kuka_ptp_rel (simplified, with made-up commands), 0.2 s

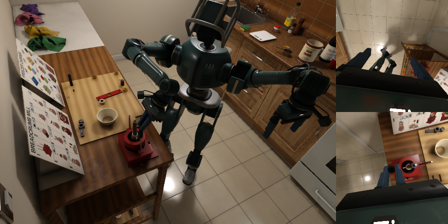R joints 114 9 -101 76 -96 95 98, 566 -57 282, 42 -31 -85, -57 -82 2, 17. L joints 150 49 -130 65 -62 114 -125, 438 432 433, 0 1 -100, 72 -69 0, 110. Torso joints 408. Base. Camera 1095 266 989, -66 -27 -71, -47 88 10

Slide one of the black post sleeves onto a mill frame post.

R: PTP_REL {A1 -0.88, A2 0.17, A3 -0.48, A4 0.77, A5 -0.54, A6 -0.68, A7 0.81}
R: GRIP(0.0)
L: PTP_REL {A1 -0.05, A2 -0.04, A3 0.00, A4 -0.06, A5 0.01, A6 -0.01, A7 -0.02}
